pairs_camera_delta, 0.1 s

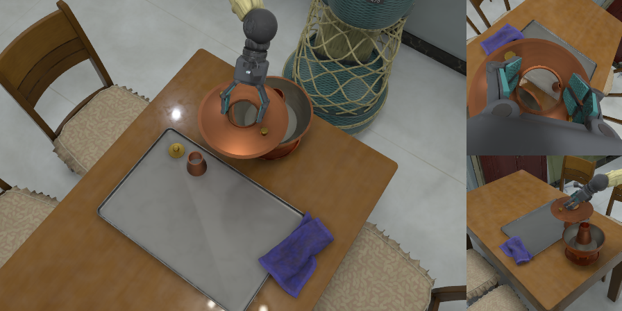R 26 -117 1228, -18 90 41, -97 -24 10, 87. Camera 2181, 0 -41 -91

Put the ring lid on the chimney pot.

position x=+40 y=-36 z=+13 rotation rx=+0.0 ry=+0.9 rz=+0.7 grip=-10
